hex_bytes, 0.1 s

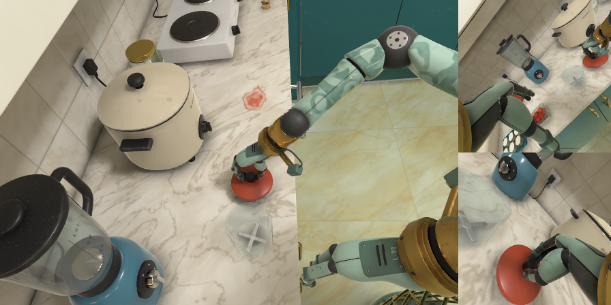R -62 643 403, -5 100 0, -100 -5 8, 17, tips 13 25 104, 17 55 105, 3 55 105. L 78 424 108, 0 100 0, 100 0 -8, 81, tips 13 10 103, 18 -89 104, 3 -89 105. Camera 702, -14 79 59, 98 18 0

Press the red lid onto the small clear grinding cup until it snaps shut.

82E80C6F78017F77CAF92800800800800800800800800800800800800800800800000800800800800800800800800800
